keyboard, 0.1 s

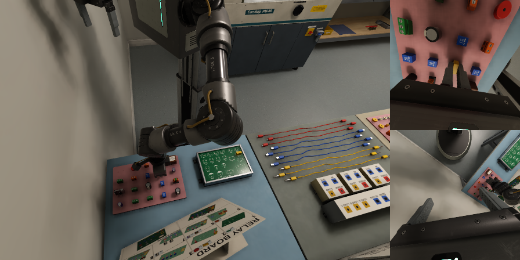R -285 300 626, 0 100 0, 88 0 -47, 110. L -113 786 350, 0 100 0, -24 0 97, 10. Camera 813, 4 80 60, 100 -5 0

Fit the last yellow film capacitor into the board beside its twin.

L> r7 x2
